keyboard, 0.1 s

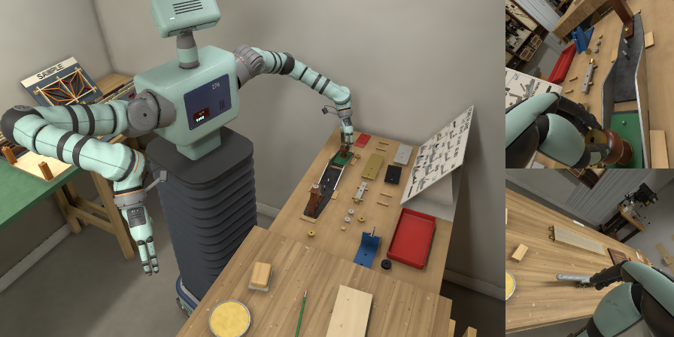R -253 661 532, 1 100 0, 29 0 -96, 81, tips 13 -10 103, 18 89 104, 3 90 105. L 362 996 1370, 0 100 0, -27 0 96, 17, tips 15 -25 104, 20 -53 105, 4 -55 105. Base. Camera 1081, -3 63 77, 100 5 0

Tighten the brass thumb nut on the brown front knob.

L> e10 x15
